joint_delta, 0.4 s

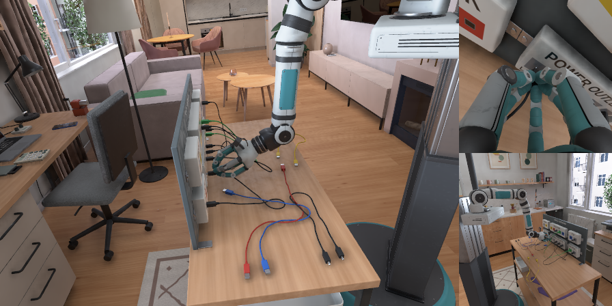R joints -41 84 91 8 -59 107, 571 411 901, 75 49 -44, 41 -87 -27, 10, tips 0 -13 146, 10 -3 145, 7 10 145, -8 12 146, -13 -5 146. Torso joints 943. Base. Camera 108 1088 1410, 45 -75 -48, -88 -47 -9

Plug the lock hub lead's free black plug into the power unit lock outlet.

R498511480507489498490t500501499i498501499m499498499r501497499l504501499 B500500500
